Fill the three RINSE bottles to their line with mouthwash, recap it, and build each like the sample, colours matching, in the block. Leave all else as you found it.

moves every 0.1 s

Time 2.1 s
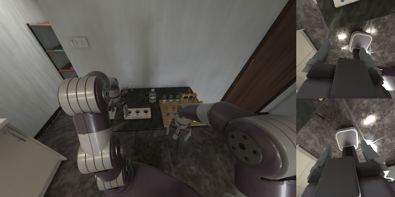C542 R545642321500600499593499464094e553542268 L455630353500600499593500464094e465539295 E521542

R500499499 L500499499
E490502
E465508
L501499499 E434516
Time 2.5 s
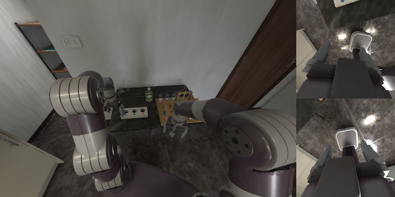C543 R541642323500600499595499468094e551542270 L449630351500600499595500468094e462538293 E518543

E411521
E409522
E430517
hold
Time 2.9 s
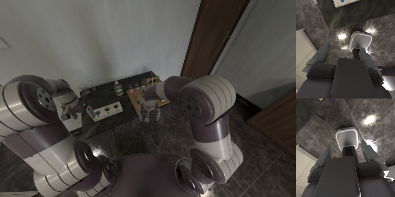C548 R502640331501600499600499506094e532540287 L407628324500600499600500506094e441537275 E496548

hold
hold
hold
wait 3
R501498499 L501497499
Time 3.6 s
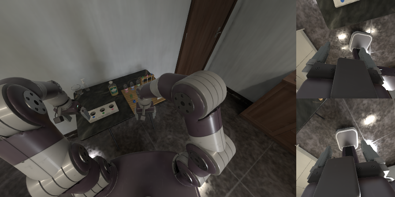C549 R499640331501600499600499510094e530540288 L404627320501600499600500510094e439536273 E494549

R501493499e500493500 L501492499e500493500
R501486499e500485500 L501485499e500485500
R501479500e500480500 L501479499e500480500
R501474499e501478498 L501475499e501479499
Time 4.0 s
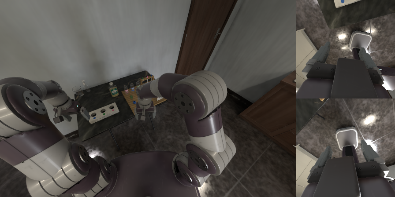C549 R499640332501600499600499510094e530540287 L404627320501600499600500510094e440536272 E494549

R501473499e502478497 L501473499e501477499
R501477499e500478499 L501476499e500478499
R501478499e500478501 L501477499e500478500
R501477499e500478500 L501477500e500478500
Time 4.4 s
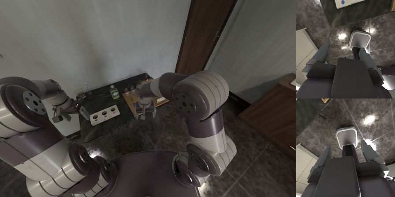C549 R499638332501600499600499510094e530539287 L404626320500600499600500510094e440536272 E494549

R501477499e500478500 L501477499e500478500
R501479499e500478501 L501478499e500479500
R501479499e499479501 L501479499e500480500
R501479499e500479500 L501479499e500480500
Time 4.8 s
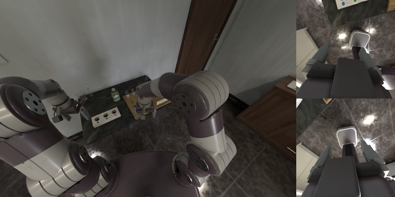C549 R499638331501600499600499510094e530538287 L404626320500600499600500510094e440535272 E494549

R501482500e499480501 L501481499e499480501
R501488500e498484503 L501487499e498483502
R501495499e499492502
hold
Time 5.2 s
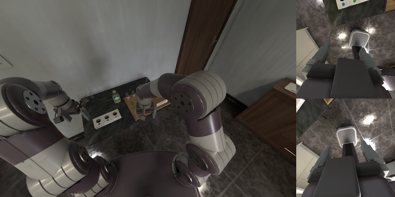C549 R499640332501600499600499510094e529540288 L404628320501600499600500510094e439536273 E494549

hold
hold
R501498499
B501500501
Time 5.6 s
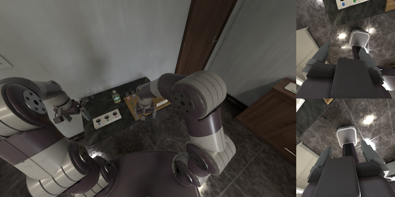C549 R499640331501600499600499510094e530540288 L404627320501600499600500510094e439536272 E494549

B505502509
B513504522
L499500501 B522507536
B530509549
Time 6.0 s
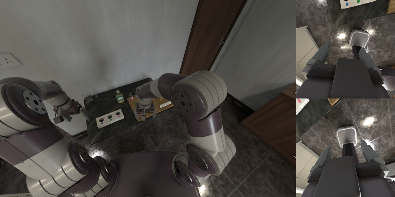C548 R499640332501600500600499510094e529540289 L403627321500600499600500510094e439536274 E494549

B536512560
B540514567
B542515571
B542515572
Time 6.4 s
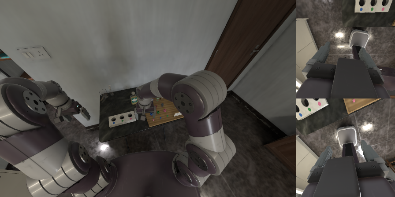C549 R499640331501600499600499510094e529540287 L404627320500600499600500510094e439536272 E494549

B541514570
B538513564
B532511555
B525508543
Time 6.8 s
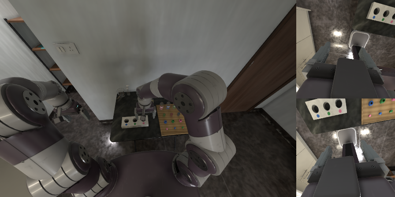C549 R499640331501600499600499510094e528540289 L404628320501600499600499510094e438536272 E494549

B518505529
B509503514
hold
hold
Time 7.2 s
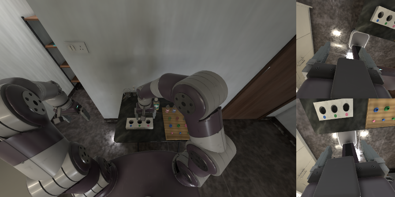C549 R499640331501600499600499510094e530539286 L404627320501600499600499510094e440536271 E494549

hold
hold
hold
hold
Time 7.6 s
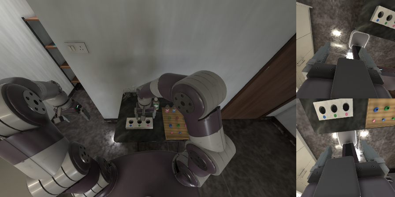C549 R499640331501600499600499510094e530540288 L404627320501600499600500510094e439536273 E494549

hold
hold
R511506508501501500460 L500502504503497502500
R521513518501502501460 L499505510506494504500
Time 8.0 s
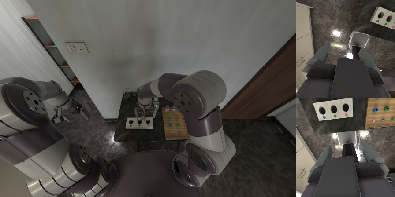C549 R500641333501600500600499509082e530540289 L403628321499600501599501511094e439536273 E494549

R529518525501503501460 L499507514508492505500
R535520529502504501500 L499507516510490505500
R537522531503504501500 L499508517511489505500
R537522531503504500500 L499508518513489505500
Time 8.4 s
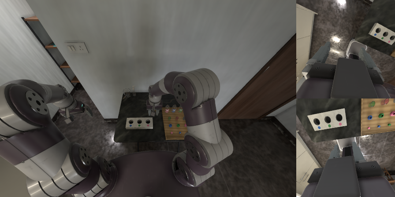C549 R514650345498600501600502504042e533544298 L402632328491599513596505526094e440537273 E494549

R536522531503504500500 L499509520514489505500
R536522530504504500500 L499510522515488505500
R537522530504504499500 L500510523517487504500
R537522531504504499500 L501510523518488503500
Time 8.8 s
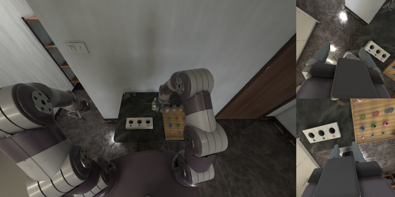C549 R529660358498600505600502498042e538551310 L402637338480593531590504544094e440538275 E494549

R536522531503504499500 L501510524517495504500
R536522530503504499500 L501511524516501507500
R537522530504504499500 L502511525516503508500
R537522531504504499500 L504510525516504508500
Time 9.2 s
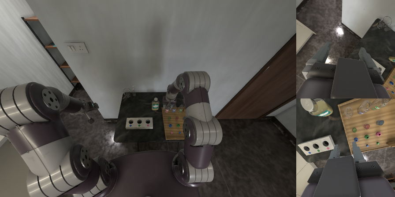C549 R544670372499600508600502492042e545560321 L402642349472581552588500547094e438542280 E494549

R536522531503504498500 L505510525515504508500
R536521531503504498500 L505510524515504507500
R536521531504504499500 L504509523515504507500
R535521529504504499500 L505508522515504507500
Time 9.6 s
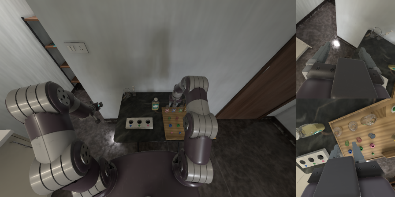C549 R559679385500599512599501486042e553573330 L403647360468565569591500542094e436549289 E494549

R530518525503504498500 L506508520514503506500
R523514519 L506508519513503505500
R513507510502501499500 L505507517512503505500
L505506515511503505500
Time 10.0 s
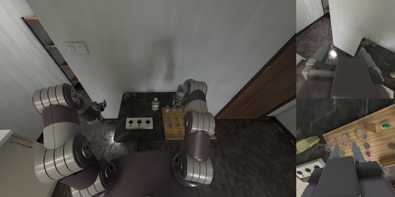C549 R569686393502599514598500483042e558582334 L405651368466548581592500538094e434558299 E494549

L504505513510503504500
L503504510509502503500
R500499500 L502502506505501502500
L501500502502501501500
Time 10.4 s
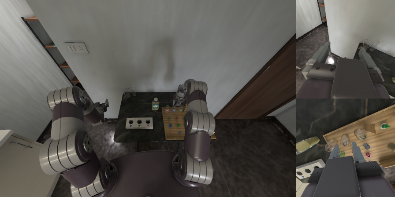C549 R569686394503599515598500482042e559582334 L407653373467537587593500536094e433565304 E494549

L501499499
hold
hold
hold
R500499499
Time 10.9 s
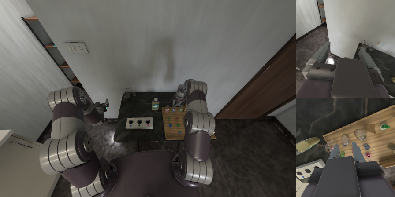C549 R569686394503599515598500482042e559582335 L407653373467536587594500535094e433565305 E494549

R500498498 L500499498
hold
hold
hold
hold
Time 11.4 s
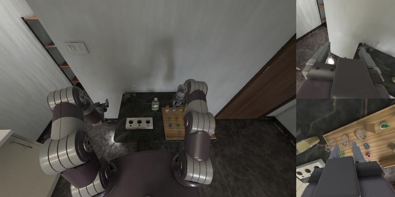C549 R569685394503599515598500482042e559582334 L407653373467536587594500535094e433565304 E494549

R498508501
R497517502
R498520502
R499517501
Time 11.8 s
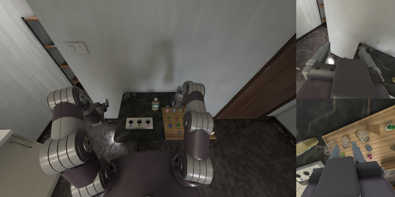C549 R569692395503599515598500482042e558587336 L407653373467536587594500535094e433565304 E494549

R500509499
hold
R500499498
R499499499500500500460
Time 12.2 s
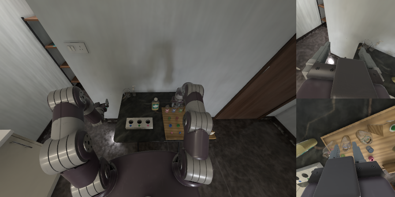C549 R569694395503599515598500482042e558589337 L407653373467536587594500535094e433565304 E494549

R500499499500500500460
R500499499500500500463
hold
hold
hold
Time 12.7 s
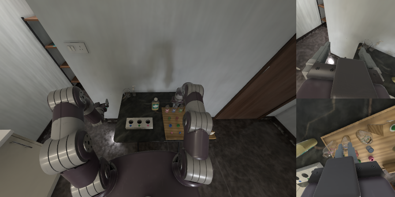C549 R568694395503599515598500482017e558589337 L407653373467536587594500535094e433565304 E494549

R500484499
R499467499
R495454498500499500500
R491448496500498500500
